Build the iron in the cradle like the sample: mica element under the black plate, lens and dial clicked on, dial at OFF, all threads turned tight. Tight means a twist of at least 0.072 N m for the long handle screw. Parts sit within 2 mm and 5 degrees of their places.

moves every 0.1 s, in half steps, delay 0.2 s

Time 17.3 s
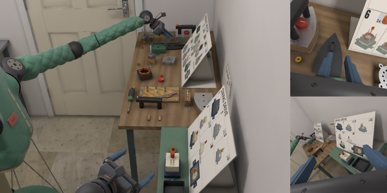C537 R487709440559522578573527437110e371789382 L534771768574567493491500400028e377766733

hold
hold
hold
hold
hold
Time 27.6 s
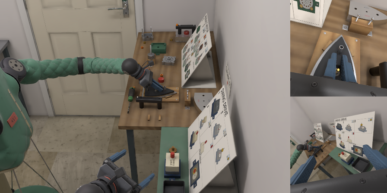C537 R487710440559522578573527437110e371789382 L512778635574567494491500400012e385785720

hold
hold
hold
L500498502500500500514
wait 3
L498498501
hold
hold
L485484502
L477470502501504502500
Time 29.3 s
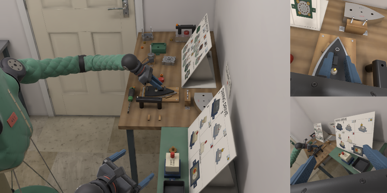C537 R487709440559522578573527437110e371789382 L511773634572569492486503401026e390781719

L570492476529552526533
L567492477527556525500
L565490477525560525523
L561492478521560524500
L563490477519562523500
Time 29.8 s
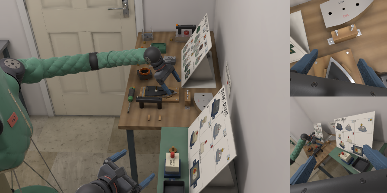C537 R487710440559522578573527437110e371789382 L531770627548587486441520422093e412770707

L565490477515564522500
L568490476511564521500
L565490477506556518500
L563490478502548515500
L556496481501540511500
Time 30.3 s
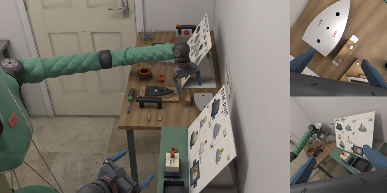C537 R487710440559522578573527437110e371789382 L549769620516597481404511472110e433755686

L547504483500530508500
L531512489501518504500
L521514491500510502500
L509510498500504500500
L500502500
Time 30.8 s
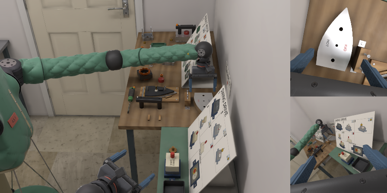C537 R487710440559522578573527437110e371789382 L564769614498598479400500506110e446744663

hold
hold
hold
hold
L496512499
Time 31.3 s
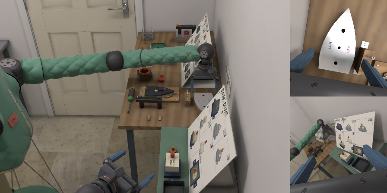C537 R487709440559522578573527437110e371789382 L565771613498598479400499508110e447744661

L496528499500502498500
L497540497
L497540495
L497534495
L497526497
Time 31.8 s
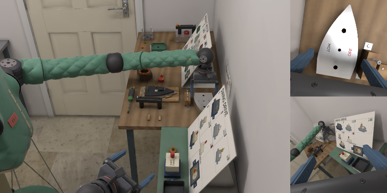C537 R487710440559522578573527437110e371789382 L565778613498598480400500509110e447747661

L497518497
L497512497
L496506499
hold
hold
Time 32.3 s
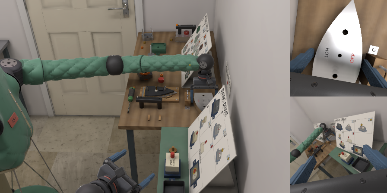C537 R487710440559522578573527437110e371789382 L565785611498598480400500509110e446750661

L498498501500500500460
L498498501500500500460
L498498501500500500460
L498496501500500500490
L498496501498500500490
L498496501498500500490
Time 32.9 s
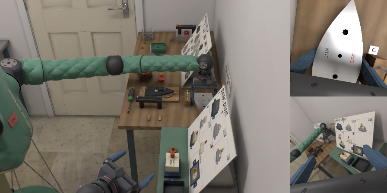C537 R487710440559522578573527437110e371789382 L565785611498598480400500509100e446750661

hold
hold
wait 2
L498484501e509498473
L498466501
L498440501
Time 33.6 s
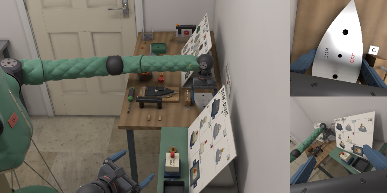C537 R487710440559522578573527437110e371789382 L565785611498598479400500509100e446751661

L495416503
L491398504500496500500
L482392508500490500500
L457408516500476500500
L432436526500460500500
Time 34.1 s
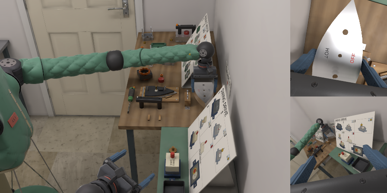C537 R487710440559522578573527437110e370789382 L564765612499598479400500507100e447743661

L417468535500450500500e460518587
L413488534498446501500e451520591
L416496533498442501500
L421498530498442501500
L422500530500442502500
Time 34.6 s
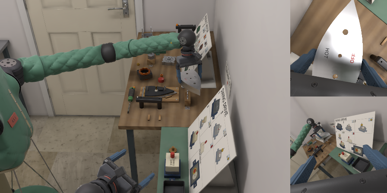C537 R487709440559522578573527437110e371789382 L545753619508598481406501465100e437743683

L424500531500442502500
L424498531500444502500
L422500532500442502500e453492558
L418500533500442502500e448486561
L417498535500444500500
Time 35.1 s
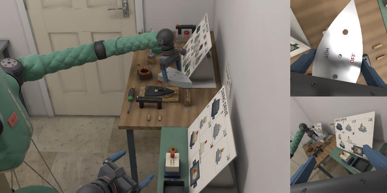C537 R487710440559522578573527437110e371789382 L524753627516598488438501421100e423748701

L418510533500448502500
L426522531500454502500
L451538523500466500500
L474550512500476500500
L488552505500486502500
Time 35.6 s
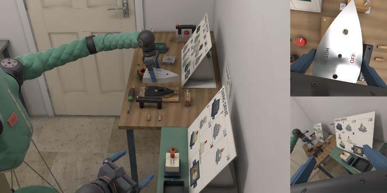C537 R487709440559522578573527437110e371789382 L504756635520598497482501402100e408748717

L495546503500492502500
L498534501
L498526501
L498516501
L498508501500500498500
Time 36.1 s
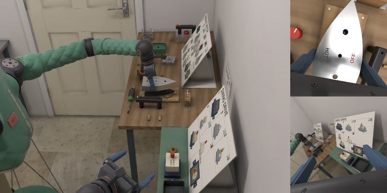C537 R487710440559522578573527437110e371789382 L502769636520598499492500400100e404753719

L498506501
L498508501
L498508501
L498506501
hold
